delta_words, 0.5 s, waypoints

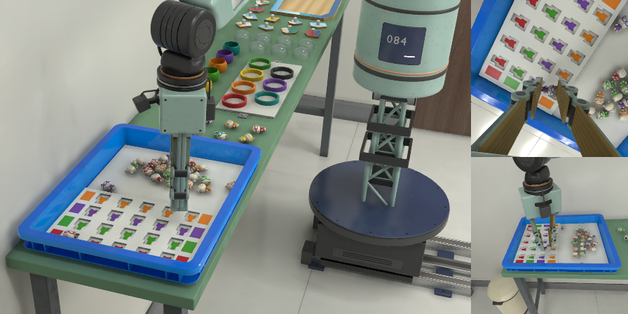R -88 770 1148, -4 100 -1, -12 1 99, 30. Camera 847, 1 51 86, 100 -3 0

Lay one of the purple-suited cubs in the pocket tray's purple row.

R right 4 down 20 near 30 tipnear 2 cw 23 tipleft 1 close 2
